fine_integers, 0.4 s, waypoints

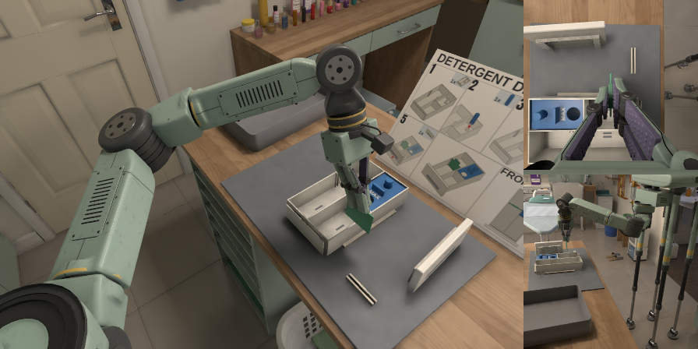R 717 -89 953, -13 -38 -92, -96 27 3, 5. Camera 319 -242 1429, 50 51 -70, 66 -75 -8
71709,-8899,95305,16829,-22147,3165,487

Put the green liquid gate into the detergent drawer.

82841,-118,94405,16862,-22403,3506,0
